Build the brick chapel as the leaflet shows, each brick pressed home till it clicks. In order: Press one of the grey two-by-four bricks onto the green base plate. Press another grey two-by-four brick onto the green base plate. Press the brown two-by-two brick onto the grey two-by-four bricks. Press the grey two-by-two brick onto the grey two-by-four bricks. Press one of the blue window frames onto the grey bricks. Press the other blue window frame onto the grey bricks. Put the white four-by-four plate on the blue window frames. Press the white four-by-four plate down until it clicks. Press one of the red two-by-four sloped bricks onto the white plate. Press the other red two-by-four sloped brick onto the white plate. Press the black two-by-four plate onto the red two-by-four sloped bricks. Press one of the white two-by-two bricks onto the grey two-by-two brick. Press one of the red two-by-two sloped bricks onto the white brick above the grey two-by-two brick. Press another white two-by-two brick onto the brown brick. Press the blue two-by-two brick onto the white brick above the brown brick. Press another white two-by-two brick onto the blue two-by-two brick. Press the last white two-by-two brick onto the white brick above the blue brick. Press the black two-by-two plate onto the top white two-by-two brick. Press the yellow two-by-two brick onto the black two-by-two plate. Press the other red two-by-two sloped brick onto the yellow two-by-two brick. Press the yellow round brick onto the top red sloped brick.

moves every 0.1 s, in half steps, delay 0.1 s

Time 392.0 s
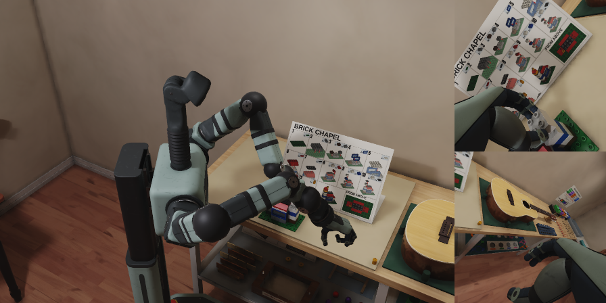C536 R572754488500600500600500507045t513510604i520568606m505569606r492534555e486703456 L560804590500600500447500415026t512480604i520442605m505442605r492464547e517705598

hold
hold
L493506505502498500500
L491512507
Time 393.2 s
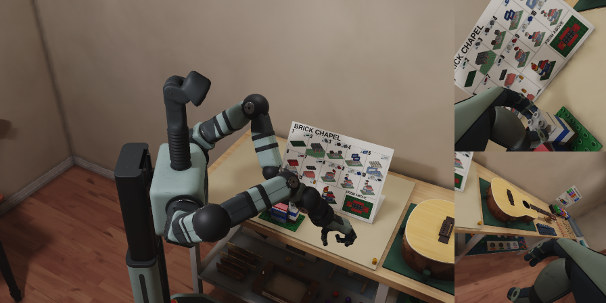C536 R572754488500600500600500507045t513510604i520568606m505569606r492534555e486703456 L558808592500600501448501415026t512480604i520442605m505442605r492464547e519707597

hold
L498506502
L498508502
L498512502
L498516502500500502500
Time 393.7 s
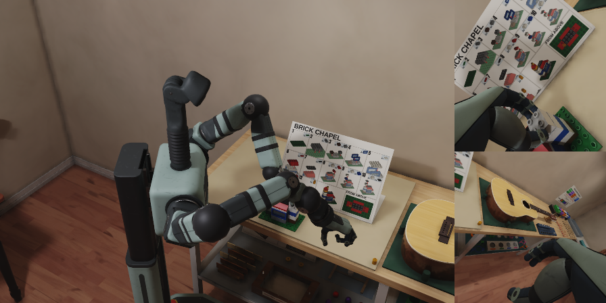C536 R572754488500600500600500507045t513510604i520568606m505569606r492534555e486703456 L558808592500600501448501415026t512480604i520442605m505442605r492464547e519707597

L496516501
L496516499
hold
hold
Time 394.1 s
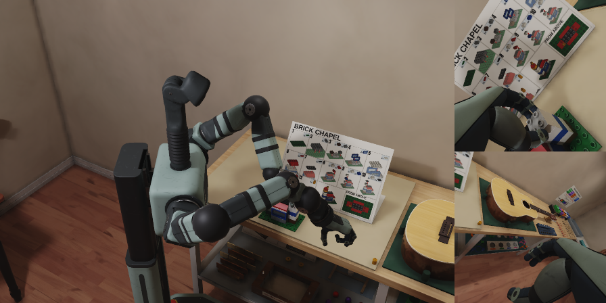C536 R572754488500600500600500507045t513510604i520568606m505569606r492534555e486703457 L558809592500600502448501415025t512480604i520442605m505442605r492464547e520708597

hold
hold
Rt500498500i500503500m500496498
Rt500492501i498510501m499484490
Rt500485500i495517499m499473476
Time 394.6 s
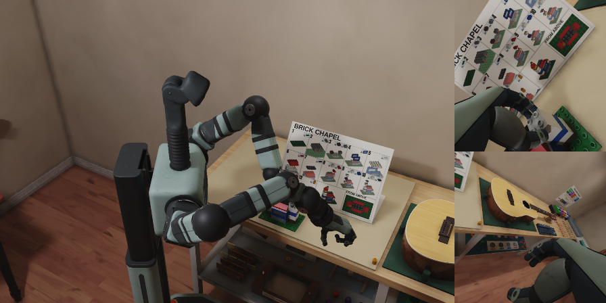C536 R572754488500600500600500507047t513508605i519572606m505562602r492534555e486703457 L558809592500600502448501415025t512480604i520442605m505442605r492464547e520708597

Rt500483499i495517498m500474465
Rt500487498i495511497m500486470
Ri498505499m500495485
Ri498501499m501499493
